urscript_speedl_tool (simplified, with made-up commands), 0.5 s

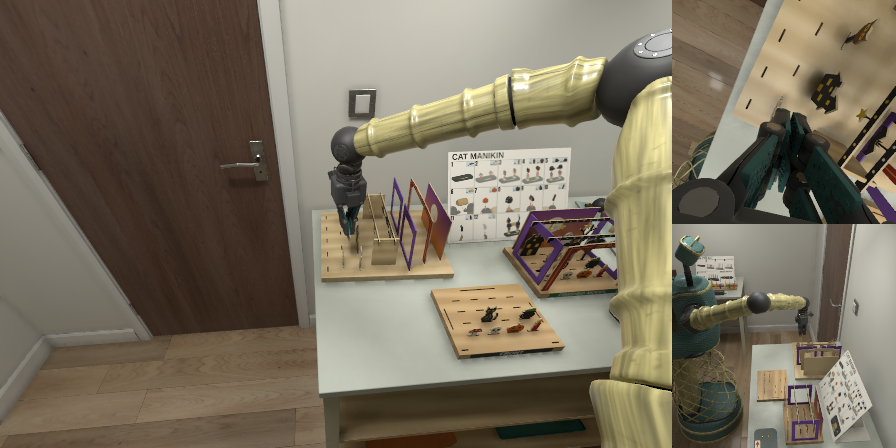R 31 510 649, 0 100 1, 97 0 25, 2. Base. Camera 673, 0 61 79, 100 0 0

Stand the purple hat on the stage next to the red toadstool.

speedl(in_tool([-0.195, 0.140, 0.003, -0.01, -0.01, -1.02]), a=5)
rq_move(255)
set_base([0.000, 0.000, 0.000])
